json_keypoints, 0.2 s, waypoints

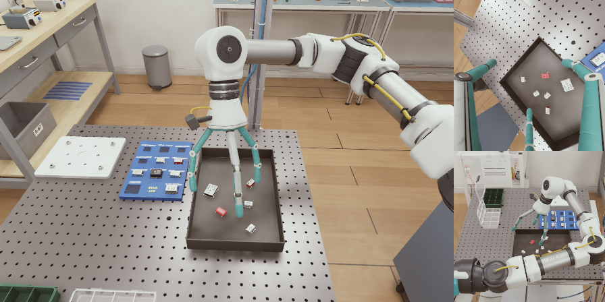R 460 -304 1003, -7 39 -92, 23 -89 -40, 160, tips 0 -87 200, 74 43 199, -75 43 199. Base. Camera 452 94 1482, 3 -74 -67, -100 -4 1
{"arm": {"points": [469.1, -351.0, 1112.6, 439.4, -223.9, 1038.5, 481.0, -383.8, 966.6], "thumb": [0.0, -87.0, 199.5], "index": [74.5, 42.9, 199.5], "middle": [-74.8, 43.4, 199.5]}, "base": [0.0, 0.0, 0.000]}

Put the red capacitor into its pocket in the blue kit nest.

{"arm": {"points": [471.8, -341.6, 1117.6, 434.0, -240.9, 1021.4, 504.6, -379.5, 982.3], "thumb": [0.0, -75.0, 199.5], "index": [63.5, 36.9, 199.5], "middle": [-64.8, 37.4, 199.5]}, "base": [-0.2, 0.0, 0.000]}
